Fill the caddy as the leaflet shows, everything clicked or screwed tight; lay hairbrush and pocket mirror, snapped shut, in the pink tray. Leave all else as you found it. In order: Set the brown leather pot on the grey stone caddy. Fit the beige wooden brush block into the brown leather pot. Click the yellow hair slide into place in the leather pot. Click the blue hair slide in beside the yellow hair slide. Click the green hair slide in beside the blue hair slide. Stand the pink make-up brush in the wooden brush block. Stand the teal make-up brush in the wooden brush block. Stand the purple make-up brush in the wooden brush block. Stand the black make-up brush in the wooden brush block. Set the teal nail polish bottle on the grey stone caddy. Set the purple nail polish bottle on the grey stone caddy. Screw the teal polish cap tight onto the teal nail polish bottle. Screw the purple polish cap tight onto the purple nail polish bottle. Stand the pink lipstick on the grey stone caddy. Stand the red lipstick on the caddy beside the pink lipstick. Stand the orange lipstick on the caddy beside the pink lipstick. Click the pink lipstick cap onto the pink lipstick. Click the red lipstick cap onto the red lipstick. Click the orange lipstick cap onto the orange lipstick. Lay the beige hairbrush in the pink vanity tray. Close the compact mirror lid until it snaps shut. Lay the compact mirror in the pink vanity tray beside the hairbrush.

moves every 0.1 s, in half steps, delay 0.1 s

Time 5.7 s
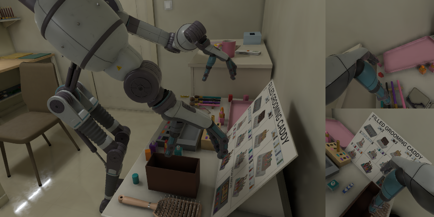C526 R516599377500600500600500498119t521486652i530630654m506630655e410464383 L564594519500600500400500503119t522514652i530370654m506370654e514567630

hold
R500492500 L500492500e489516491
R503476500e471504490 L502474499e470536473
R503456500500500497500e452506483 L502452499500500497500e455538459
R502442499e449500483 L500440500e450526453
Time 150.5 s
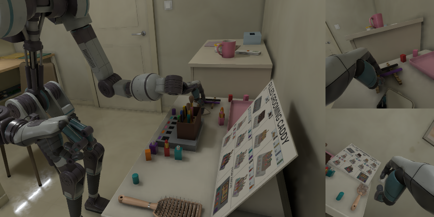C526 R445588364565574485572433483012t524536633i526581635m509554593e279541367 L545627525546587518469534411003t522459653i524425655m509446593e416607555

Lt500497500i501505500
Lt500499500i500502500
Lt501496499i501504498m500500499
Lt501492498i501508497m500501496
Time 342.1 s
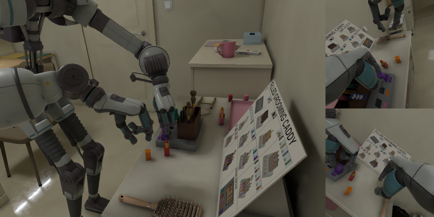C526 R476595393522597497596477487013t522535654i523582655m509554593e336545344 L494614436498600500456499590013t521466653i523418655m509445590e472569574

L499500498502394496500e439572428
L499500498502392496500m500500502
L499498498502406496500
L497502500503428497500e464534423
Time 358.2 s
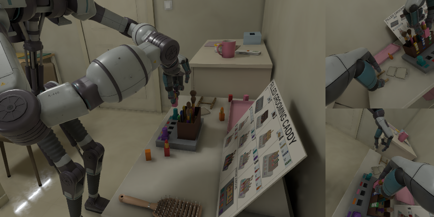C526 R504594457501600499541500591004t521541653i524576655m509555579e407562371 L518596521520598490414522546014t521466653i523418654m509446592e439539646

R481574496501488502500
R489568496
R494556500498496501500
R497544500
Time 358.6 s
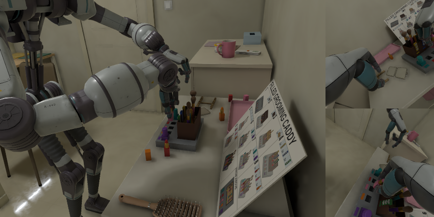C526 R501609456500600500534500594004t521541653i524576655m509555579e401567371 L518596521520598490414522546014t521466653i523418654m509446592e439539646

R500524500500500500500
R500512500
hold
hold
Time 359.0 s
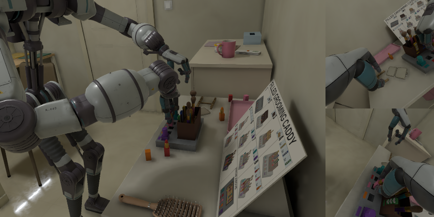C526 R500613456500600500534500594004t521541653i524576655m509555579e400569372 L518596521520598490414522546014t521466653i523418654m509446592e439539646

hold
R499508498503500497500
R500514497506500498500
R499514496507500499500t502511497i502488496m500501500
R500508497
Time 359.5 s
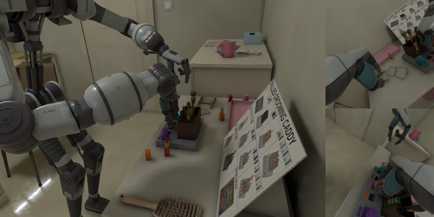C526 R500615456501600503534497594004t521541653i524576655m509555579e398570372 L518596521520598490414522546014t521466653i523418654m509446592e439539646

R500508500
R500508503
R498508501
R500508500
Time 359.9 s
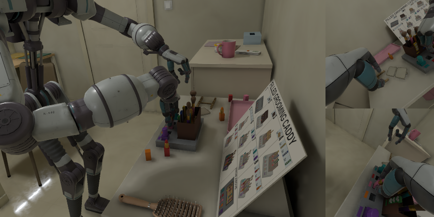C526 R500617456501600504534496594004t521541653i524576655m509556579e398570373 L518596521520598490414522546014t521466653i523418654m509446592e439539646

R500508500
R500508500
hold
hold
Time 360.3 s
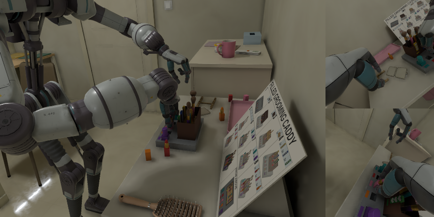C526 R500619456501600504534496594004t521541653i524576655m509556579e398571373 L518596521520598490414522546014t521466653i523418654m509446592e439539646

hold
hold
R500508500
R500516500
R500514500
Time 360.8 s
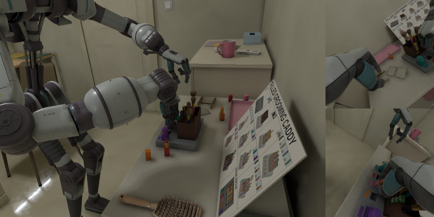C526 R500619456501600504534496594004t521541653i524576655m509556579e398571373 L518596521520598490414522546014t521466653i523418654m509446592e439539646

hold
hold
hold
Rt501508498i501491497
Rt500503499i500497499
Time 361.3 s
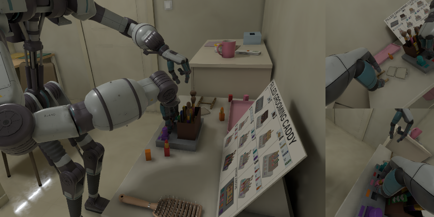C526 R500621456501600504534496594004t522541653i524576655m509556579e397572374 L518596521520598490414522546014t521466653i523418654m509446592e439539646

Rt500499500i500501500
hold
Ri500501500
Rt500499500
Rt500497500i499503500
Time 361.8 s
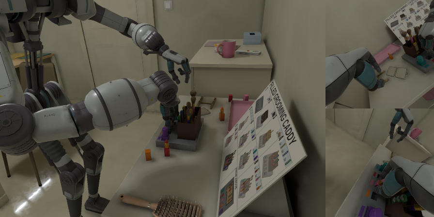C526 R500621456501600504534496594008t521539653i523578655m509556579e397572374 L518596521520598490414522546014t521466653i523418654m509446592e439539646

Rt500495500i499504500
Ri500503500m500500502
Ri500501500m500499507
Rm500500507
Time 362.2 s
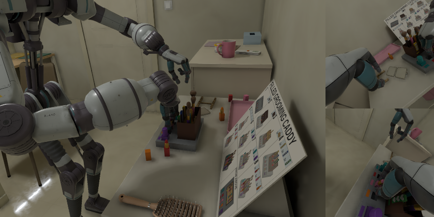C526 R500621456501600504534496594014t521535653i523582655m509556580e397572374 L518596521520598490414522546014t521466653i523418654m509446592e439539646

Rm499501506
Rm499500503
Rm500500503
Rm500500503
hold
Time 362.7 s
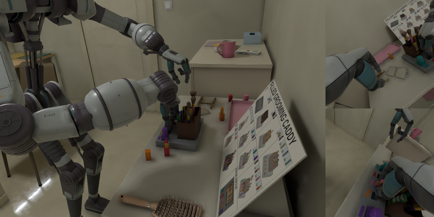C526 R500621456501600504534496594014t521534653i523582655m508555588e397572374 L518596521520598490414522546014t521466653i523418654m509446592e439539646

R500498500m500500502
R500484500
R500468500m500499502
R500454500
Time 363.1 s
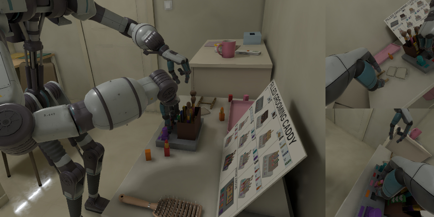C526 R500618456501600504534496594014t521534653i523582655m509555591e397572373 L518596521520598490414522546014t521466653i523418654m509446592e439539646

R500450500
R500450500m500500501
R502458499
R500474500e506486492
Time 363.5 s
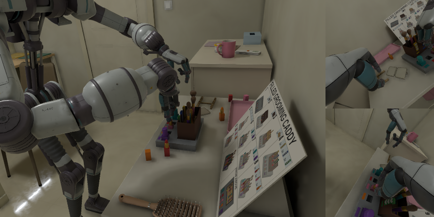C526 R500609456501600503534496594013t521534653i523582655m509555593e399569371 L518596521520598490414522546014t521466653i523418654m509446592e439539646

R500490500
R500498500
hold
hold
hold
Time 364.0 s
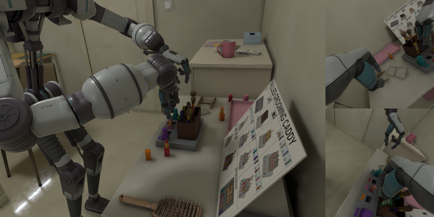C526 R500606456501600504534496594013t521534653i523582655m509555593e400567370 L518596521520598490414522546014t521466653i523418654m509446592e439539646

R484500500502508499500t500498500i499502500
R467500502502518496500t500495500i499504500
R451502497502528496500
R444500490503532495500
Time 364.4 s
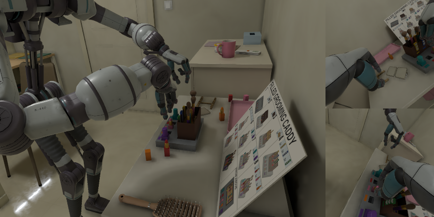C526 R496606456503600504542495591018t521531653i523585655m509555593e396568369 L518596521519598490414522546014t521466653i523418654m509446592e439539646

R442500481503536495500i500501500
R444500474505538493500
R449500470505538493500
R452502468503538495500
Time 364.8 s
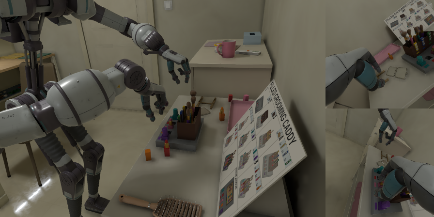C526 R485606452508600506564491577020t521530653i523586655m509555593e378569363 L518596521520598490414522546014t521466653i523418654m509446592e439539646

R461500463503538495500
R472500458502538493500
R487502453502540493500
R498502452503540495500
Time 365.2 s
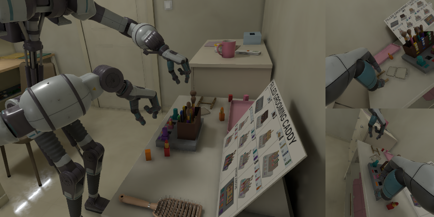C526 R478606444513599505582486556020t521530653i523586655m509555593e361570360 L518596521520598490414522546014t521466653i523418654m509446592e439539646

R512502446503538495500
R522502442502538493500
R530504443500538494500
R536506446500538494500
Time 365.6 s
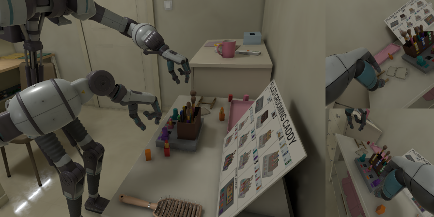C526 R481606433518598504593481531020t521530653i523586655m509555593e351573362 L518596521520598490414522546014t521466653i523418654m509446592e439539646

R538510452500534494500
R538514458502532496500
R536518465502528496500
R534520472499524496500
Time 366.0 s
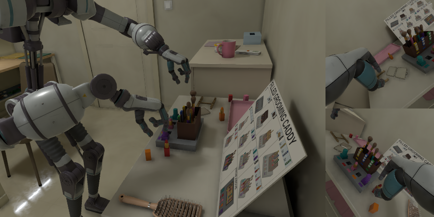C526 R488608423522598501597478508020t521530653i523586655m509555593e350579368 L518596521520598490414522546014t521466653i523418654m509446592e439539646

R530522480499518496500
R525520486500514497500
R516514491499510498500
R509506498
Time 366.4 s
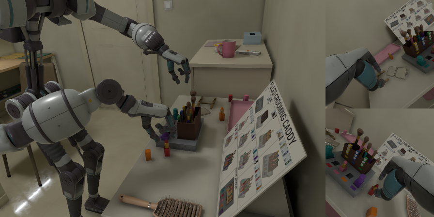C526 R494612418524597499597476495020t521530653i523586655m509555593e351585375 L518596521520598490414522546014t521466653i523418654m509446592e439539646

hold
hold
hold
R500518500500502500500
R500536500
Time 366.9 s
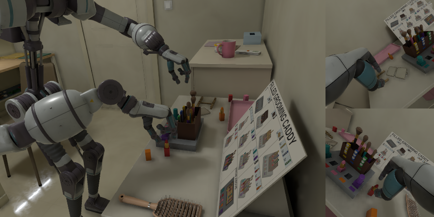C526 R495612418524597498597476494020t521530653i523586655m509555593e352586376 L518596521520598490414522546014t521466653i523418654m509446592e439539646

R500546500500502500500
R503540500
R500536500500502500500
R500526500
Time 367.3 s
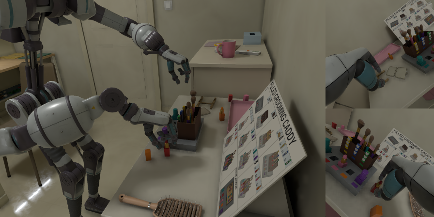C526 R495620418524597498597476493020t521530653i523586655m509555593e350589379 L518596521520598490414522546014t521466653i523418654m509446592e439539646

R500516500
hold
hold
hold
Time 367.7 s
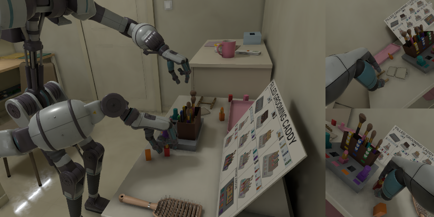C526 R495624418524597498597476492020t521530653i523586655m509555593e349590381 L518596521520598490414522546014t521466653i523418654m509446592e439539646

hold
Rt500502500i500497500
Rt500505500i500494500
hold
Rt500504500i501494500
Rt500503500i501494500
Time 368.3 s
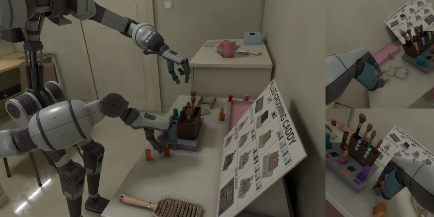C526 R495624418524597498597476492014t521534653i523581655m509555593e349590381 L518596521520598490414522546014t521466653i523418654m509446592e439539646

Rt500503500i501494500
Rt500504500i501494500
Rt500504500i500499500
Rt500503499i500495498m500500499
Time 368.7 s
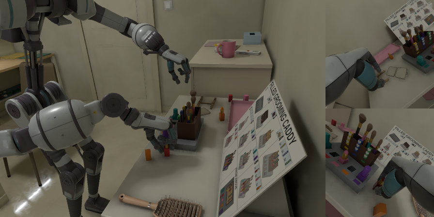C526 R495624418524597498597476492008t521536653i524575656m509555593e349590381 L518596521520598490414522546014t521466653i523418654m509446592e439539646

Rt501507498i501491497m500500496
Rt501511497i502487496
Ri502489497m500500496
Rt502512497i502489497m500500496
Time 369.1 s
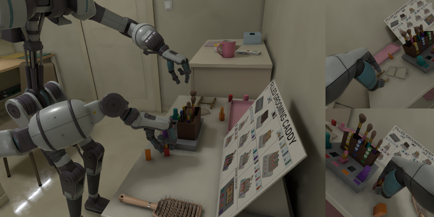C526 R495624418524597498597476492006t521537653i524573655m509555590e349590381 L518596521520598490414522546014t521466653i523418654m509446592e439539646

Rm500500496
Rm500500496
R500496500
R500480500m500500496
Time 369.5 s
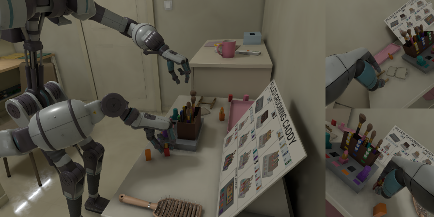C526 R495624418524597498597476492006t521537653i524573655m509555584e349590381 L518596521520598490414522546014t521466653i523418654m509446592e439539646

R501460502e508490485
R501438504m500500496e517488483
R500422513500502500500e527492488
R506410532500506500500e544502505
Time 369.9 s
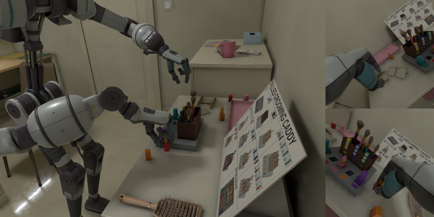C526 R495616419524597498597475492006t521537653i524573655m509555580e351588378 L518596521520598490414522546014t521466653i523418654m509446592e439539646

R511410553501510502500
R516422575500512503500
R518442592501514504500
R520462604501516504500
